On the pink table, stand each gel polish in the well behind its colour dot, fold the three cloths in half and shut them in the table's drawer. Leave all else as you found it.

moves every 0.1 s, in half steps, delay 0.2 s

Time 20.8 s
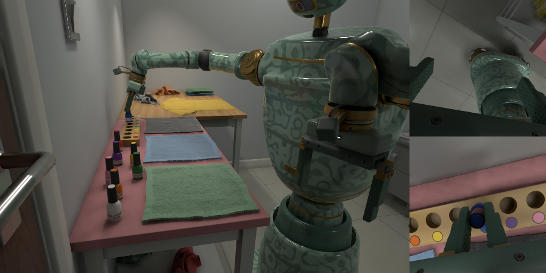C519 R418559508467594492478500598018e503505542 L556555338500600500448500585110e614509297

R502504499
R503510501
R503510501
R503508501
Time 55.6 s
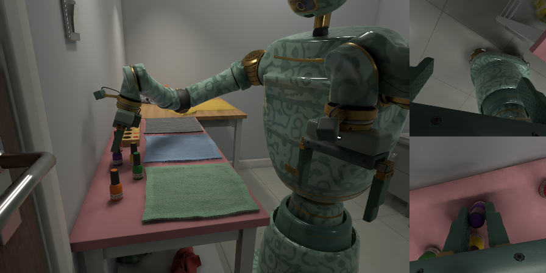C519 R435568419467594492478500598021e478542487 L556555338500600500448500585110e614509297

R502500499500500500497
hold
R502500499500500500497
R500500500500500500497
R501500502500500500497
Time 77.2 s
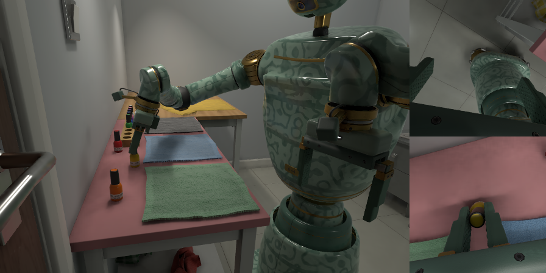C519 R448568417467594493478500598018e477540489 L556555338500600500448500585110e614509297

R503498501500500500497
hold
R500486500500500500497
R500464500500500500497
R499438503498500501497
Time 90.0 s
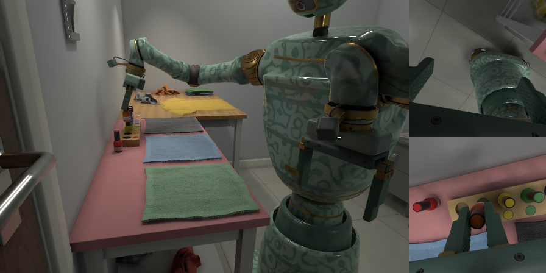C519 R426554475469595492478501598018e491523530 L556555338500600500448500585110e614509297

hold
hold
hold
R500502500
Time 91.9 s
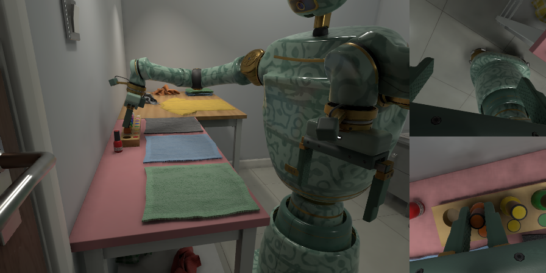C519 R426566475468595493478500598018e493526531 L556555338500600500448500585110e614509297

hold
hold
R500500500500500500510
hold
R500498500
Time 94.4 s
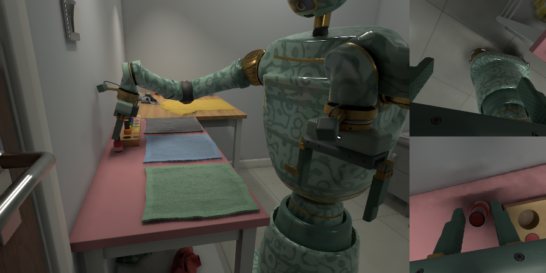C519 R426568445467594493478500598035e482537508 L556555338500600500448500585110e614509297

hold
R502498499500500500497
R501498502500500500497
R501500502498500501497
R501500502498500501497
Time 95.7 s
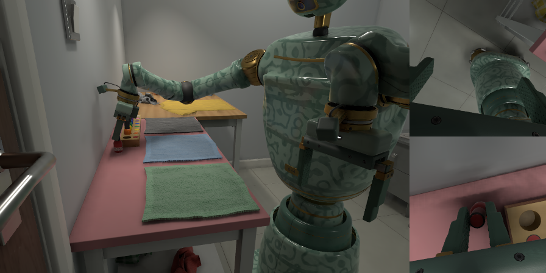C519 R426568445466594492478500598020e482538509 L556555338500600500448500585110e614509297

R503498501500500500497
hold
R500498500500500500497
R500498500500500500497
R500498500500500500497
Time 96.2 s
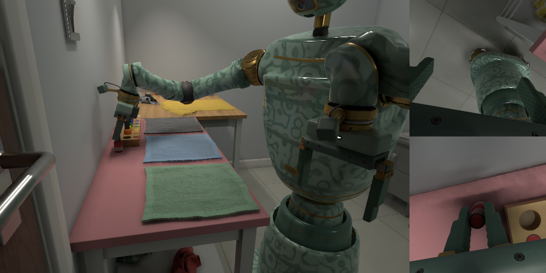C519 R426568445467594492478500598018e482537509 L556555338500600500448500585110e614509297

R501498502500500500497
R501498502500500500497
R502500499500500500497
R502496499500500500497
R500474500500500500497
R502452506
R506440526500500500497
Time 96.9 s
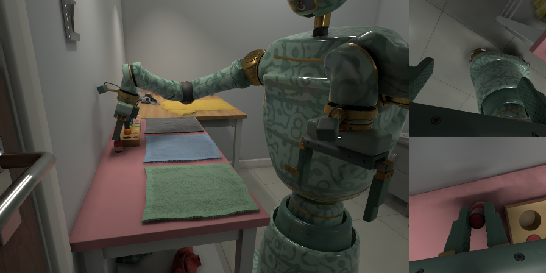C519 R426567445467594493478500598018e481536508 L556555338500600500448500585110e614509297

R507440551500500500497
R511464575500500500497
R512496585501500497497e534482570
R509522561501500497497
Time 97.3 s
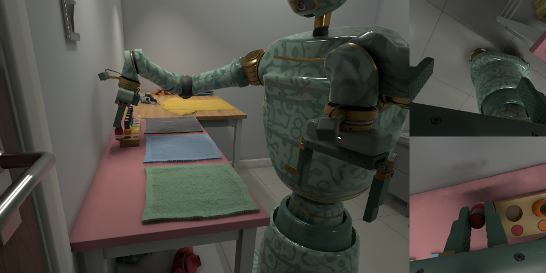C519 R427556451467594492478500598018e481531513 L556555338500600500448500585110e614509297

R502534527502500499497
R500524506500500500497
hold
hold
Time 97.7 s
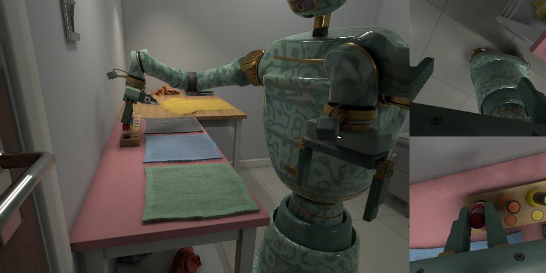C519 R429559463468594493478500598018e487529524 L556555338500600500448500585110e614510297

hold
R499502498
hold
R500502500
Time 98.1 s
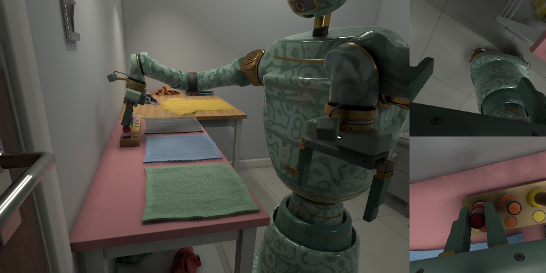C519 R429561463468594493478500598018e488530524 L556555338500600500448500585110e614509297

hold
hold
hold
R500500500
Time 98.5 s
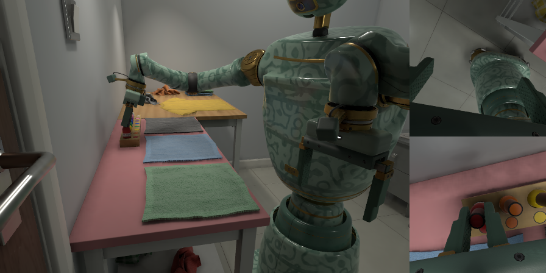C519 R428561463468594493478500598018e488530524 L556555338500600500448500585110e614510297

R500502500500500500497
R500506500500500500497
R500508500500500500497
R500512500500500500497
R501518502
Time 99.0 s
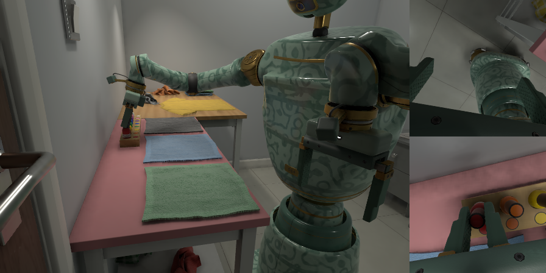C519 R428563463468594493478500598018e488530524 L556555338500600500448500585110e614510297

R501518502
R500512500500500500497
R500506500500500500497
hold
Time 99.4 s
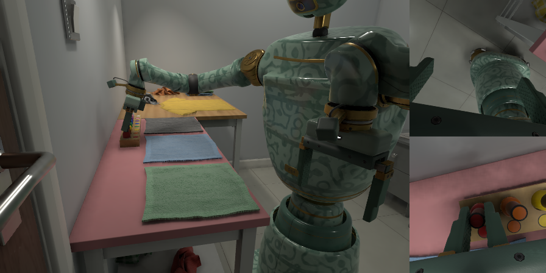C519 R428566463468594493478500598018e488532524 L556555338500600500448500585110e614510297

hold
R502500499500500500510
hold
hold
R501498502
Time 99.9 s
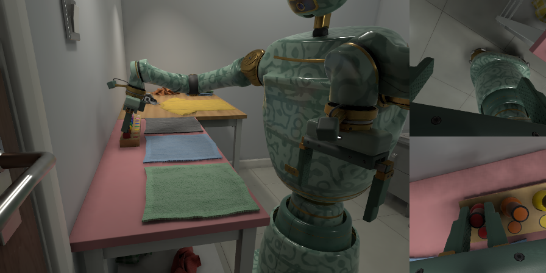C519 R428566463468594493478500598029e488532524 L556555338500600500448500585110e614510297

hold
hold
hold
hold
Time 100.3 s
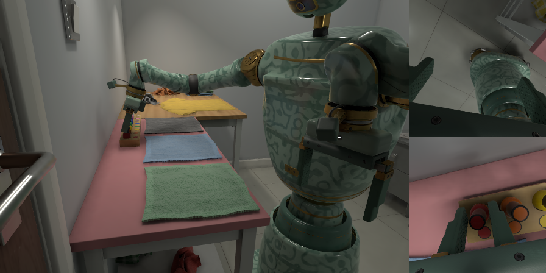C519 R428566463468594493478500598028e488532524 L556555338500600500448500585110e614510297

R500476500 L498500505500506500500
R502452499 L495500509500512500495
R513430499 L492502512500516500500
R526424496500500500504 L491504514500520500493
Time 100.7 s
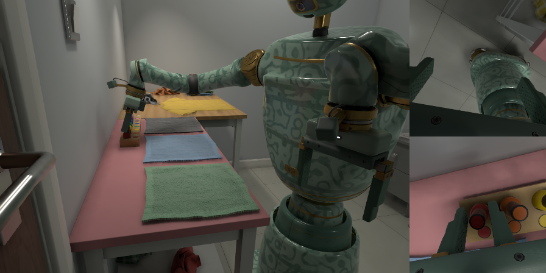C519 R428563463468594493478500598028e487530524 L555555339500600500450500587110e613510297

R556446490 L491502516500524500500
R581478483502496499500 L490502517500524500496
R583498476504486499500 L490502517501522502500
R570506470505474496503 L489504515501522502497
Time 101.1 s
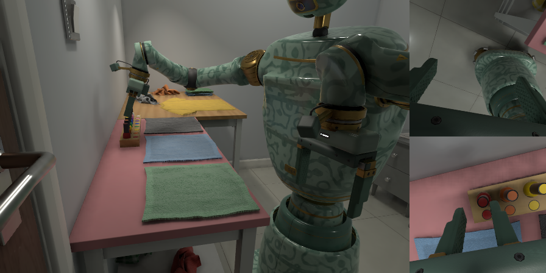C519 R434551462467594492478500598032e487524525 L553555342500600500462500593102e609510297

R555510470507468495500 L489504515500524500500
R544508470507468495500 L489504515500524500497
R539508469505468496500e491516482 L490502517500522500500
R539506469506466498500e491518482 L490502517500522500496
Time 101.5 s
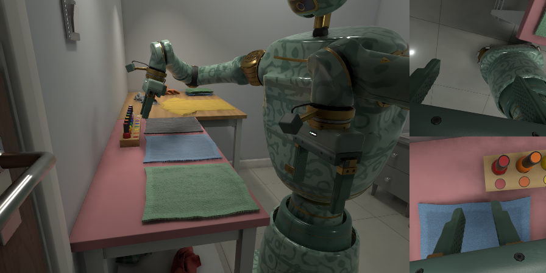C519 R450552455470595491460496592035e487523525 L550556345500600500482500598091e603512298

R540506471506468498500 L490504517500524500500
R540506471507468497503 L489504515500524500497
R538508472507468495500 L489502515501522502500
R538508472505468496500 L490502517501522502497
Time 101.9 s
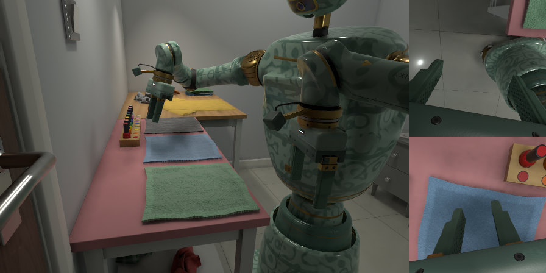C519 R458553450474596488441494581035e486526522 L548557349500600500497500600088e599513298

R538506472506468498500 L490502517500522500500
R538506472506468498500 L490502517500522500496
R540506471505468496500 L490504517500524500500
R540506471507468497503 L489504515500524500497
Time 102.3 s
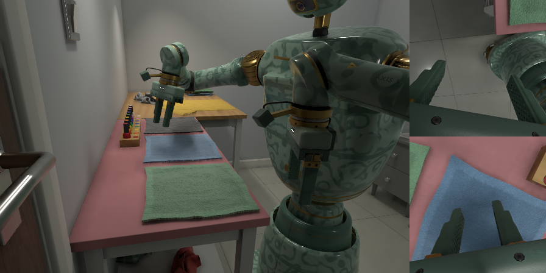C519 R467555442480597488422492562038e482528516 L545558352500600500516500599077e593515300

R538506472507468497500e487514467 L489502515500522500500
R538506472506468498500e490516463 L489502515501522502497
R538506472505468496500 L490504517501524502500
R538506472505468496500 L491504516500524500496e478518509
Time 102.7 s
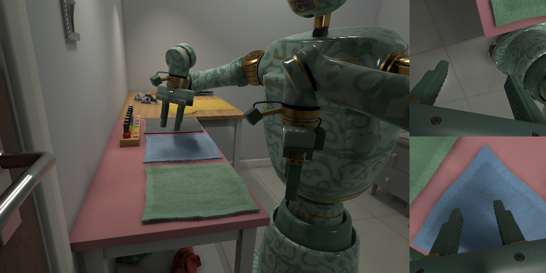C519 R475556436485598488409491540041e479531509 L543559356500600500533500595071e588517302

R538506472506468498500 L490502517500522500500
R538506472506468498503e486492465 L490502517500522500497
R541504473506468498500 L489502515500522500500
R539506474506468498500 L489504515500524500496
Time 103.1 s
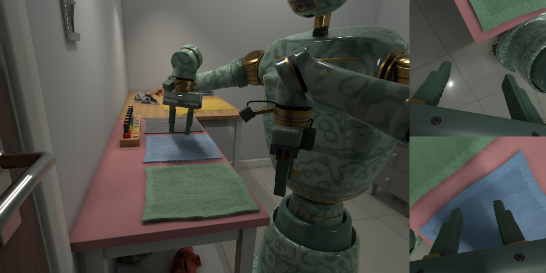C519 R483558430490599489402491517041e476531501 L540560359500600500549500587064e583520304

R538506472507468495500 L489504515500524500500
R538506472507468495500e489492457 L490502517501522502497
R539506474506468498500e490492459 L491502516501522502500
R539504474506468498504e493494455 L491504516500524500497
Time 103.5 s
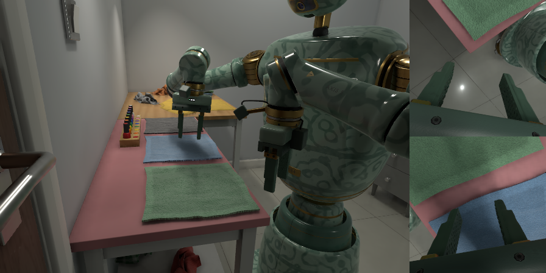C519 R490559424494599492400493495044e474531494 L538560362500600500562500579061e580521305

R538506472505468496500e494498453 L489504515500524500500
R536506473505468496503e497496454 L490502517500522500496
R539506474506468498500 L490502517500522500500
R537504474506470498500 L490502517500522500500
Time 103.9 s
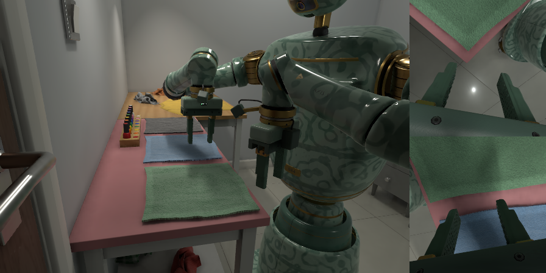C519 R500561418498600496405497468049e472529481 L536561366500600500576500565050e575524308

R529504480503476497500 L492504512500518500500
R520502486501484497500 L495502509501512502500
R512500493502492499500 L498500505501506502500
L501498502
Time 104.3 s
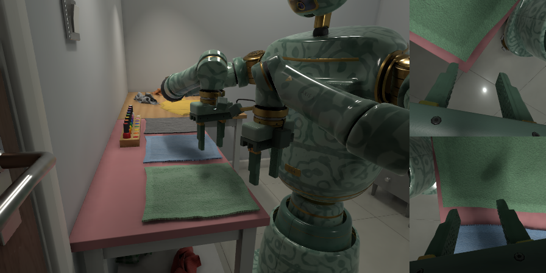C519 R506562413500600500413499451049e473529474 L534562369500600500584500555050e572525310

hold
hold
hold
hold
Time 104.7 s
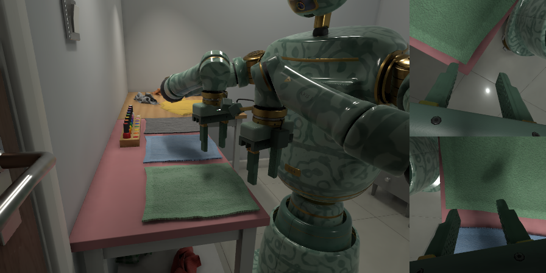C519 R507562412500600500415500448049e473529472 L533562369500600500585500552050e572526311

hold
L503498501
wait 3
B500503496
B501510483
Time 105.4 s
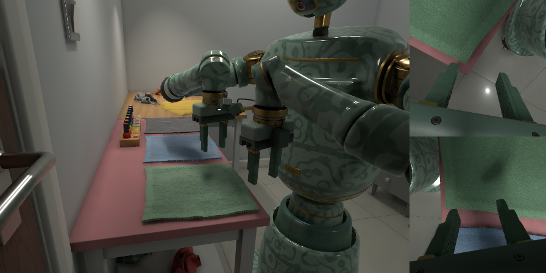C519 R507562412500600500415500448049e473529472 L534562369500600500585500552050e572526311

B503520466
B504530450
B505537441
B506540436
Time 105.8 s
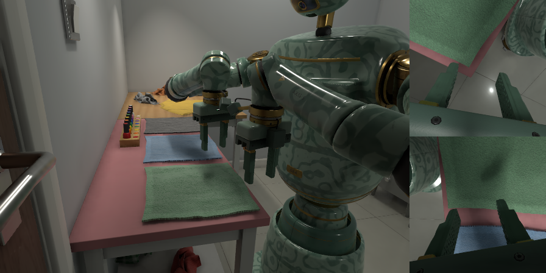C519 R508562414500600500410500456049e479529477 L530562369500600500590500544050e563526307

B506538437
B505534444
B503526456
B502516472
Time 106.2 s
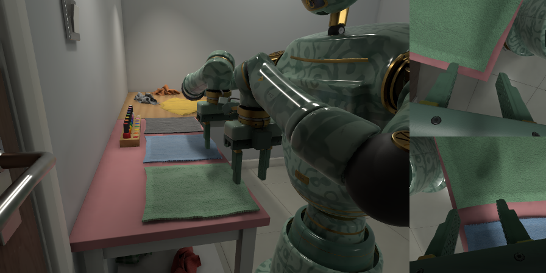C519 R511562416500600500404500473049e494529483 L524562368500600500596500527050e545526301

hold
hold
hold
hold
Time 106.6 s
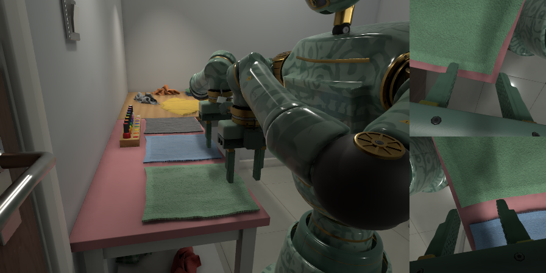C519 R511562417500600500402500478049e498529485 L522562368500600500597500522050e540526301

hold
hold
R502508499 L501508502
R506518498e503508501 L503518501
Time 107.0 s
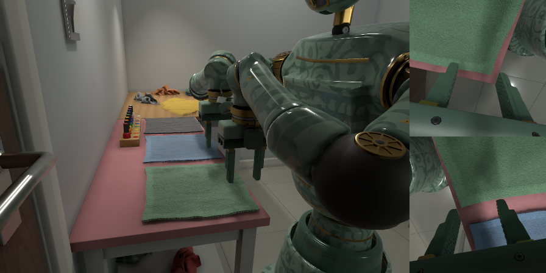C519 R511562417500600500402500478049e498529485 L522562368500600500597500522050e540526301

R507528495500502500500e503510501 L503530501500502500500
R507534495 L502536499
R507538495 L503538501500502500500
R507538495 L501538502
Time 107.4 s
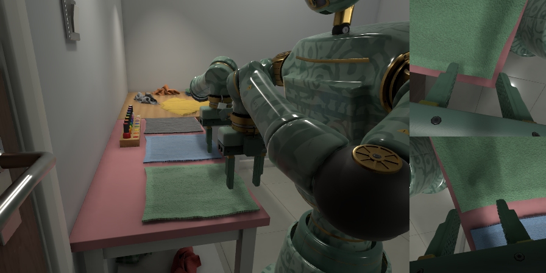C519 R512567416500600501402500479049e498530485 L523567369500600500598500522050e541529301

R505538496 L501538502500502500500
R504536499498502501500 L503536501
R502528499 L502530499e513532506
R503520501500500500500 L502520499e510524504
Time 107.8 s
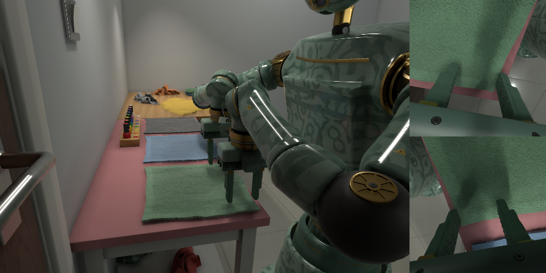C519 R513576415500600500402500479049e501539485 L523576369500600500598500520050e544538302

L500510500500500500497
R500504500
hold
hold
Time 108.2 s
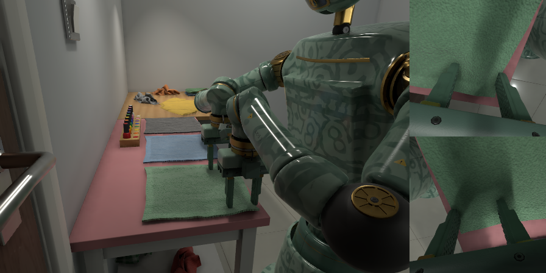C519 R513579415500600500402500479049e502542485 L523578369500600500598500520048e545540302

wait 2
R500502500500500500495 L502506499499500498495
R500502500500500500490 L502504499499500498490
R500502500500500500490 L503502501
L503502501500500500497
R503502501500500500497
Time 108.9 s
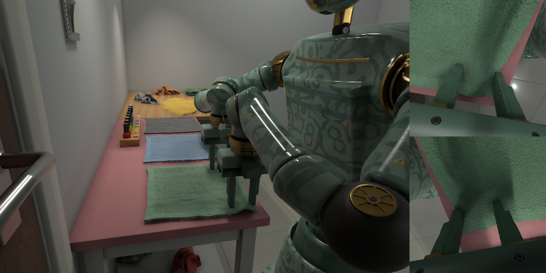C519 R513579415500600500402500479038e502542485 L522578369500600500598500520039e545540302

hold
hold
hold
R500500500500500500500 L500500500500500500500
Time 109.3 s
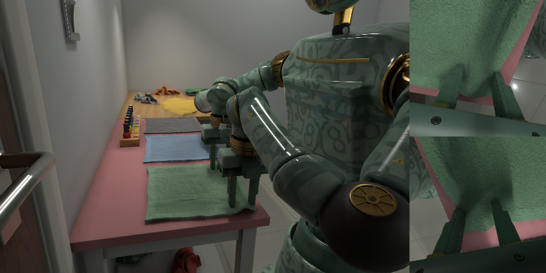C519 R513579415499600500402499479035e502542485 L522578369499600500598501520036e545540302

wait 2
R500500500500500500503
hold
R502500499500500500497
R503500501500500500494 L502500499500500500494
R501502502
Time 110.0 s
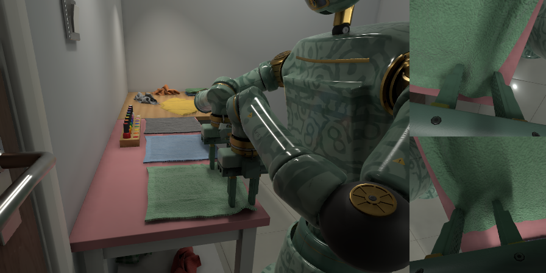C519 R513579415499600500402499479035e502541485 L522578369499600500598501520036e545540302

R500504500500500500497 L500502500
L501504502
hold
R500502500500500500496 L500502500500500500494
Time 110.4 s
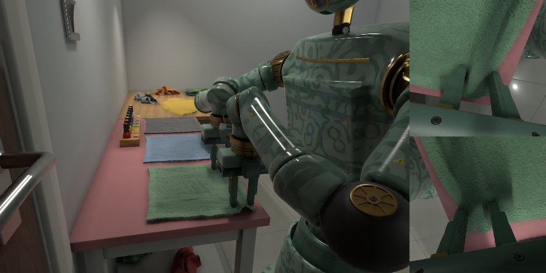C519 R513579415499600499402499479030e502542485 L522578369499600500598501520031e545540302

hold
R501502502500500500497 L500502500500500500497
hold
R500502500500500500495 L502502499500500500496
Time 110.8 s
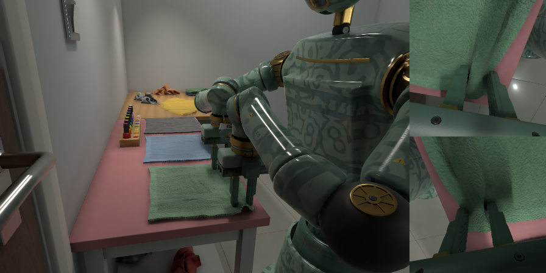C519 R513579415499600499402499479024e502542485 L522578369499600500598501520023e545540302

hold
L502502499499500498497
hold
hold
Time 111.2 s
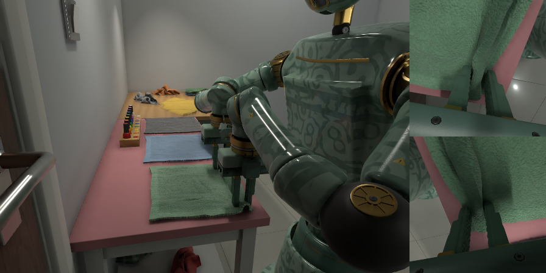C519 R513579415499600499402499479019e502542485 L522578369499600500598501520017e545540302

R501502502502500499494 L500502500500500500495
hold
R500502500500500500497
R500502500500500500494 L502502499500500500495
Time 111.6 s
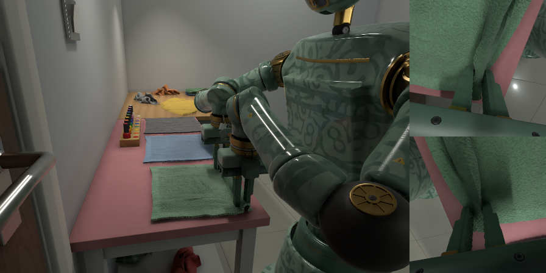C519 R513579415499600500402499479014e502541485 L522578369499600500598501520013e545540302

hold
hold
R501504502500500500495 L502502499499498498495
R501504502500500500495 L500502500499498498495
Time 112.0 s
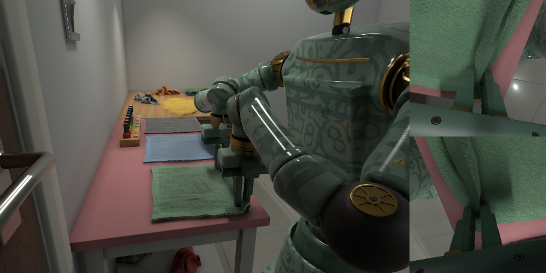C519 R513579415499600500402499479009e502541485 L522578369499600500598501520010e545540302

L501502502500500500500
hold
L502502499
hold
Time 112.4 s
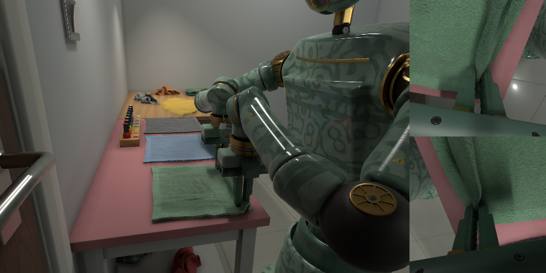C519 R513579415499600499402499479005e502542485 L522578369499600500598501520009e545540302

hold
R498492501 L500492500
R496482500 L495480498
R488470498 L486470497
R481462495 L479464495
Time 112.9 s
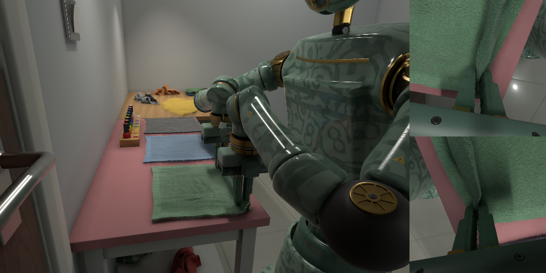C519 R513577415499600500402499479005e501540485 L522576369499600500598501520008e544538302

R476462494 L476462494
R474464495 L474462493
R472464494e491478495 L472464494e488476503
R469466493 L469466493e489480504
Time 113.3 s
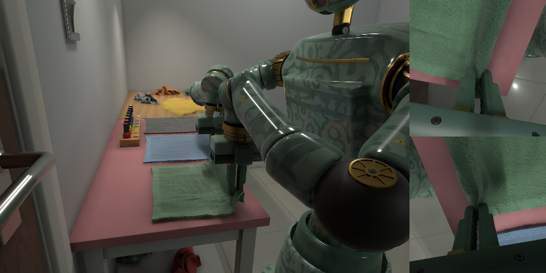C519 R508569414499600500402499479005e498532484 L517568367499600500598501520008e541531302

R467470494 L467470492e489480504
R467474494 L464474491e490480506
R462478491 L462478491e490486508
R460484490 L460484492
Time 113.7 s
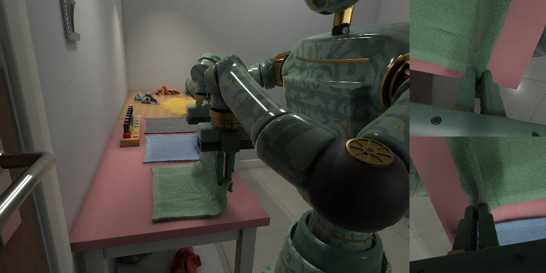C519 R501563413499600500402499479005e497528483 L509562366499600500598501520008e539527303

R458494491 L458496491
R458502493 L458504491
R458508493 L460508490
R460514492 L460512490
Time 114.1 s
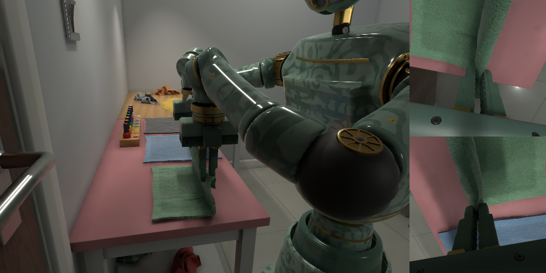C519 R491561411500600500402500479005e496527480 L500560364499600500598501520008e537526305

R462520491 L462520491
R465526492e507532484 L465526492e497532520
R467528494 L467528492
R469530493 L468530491
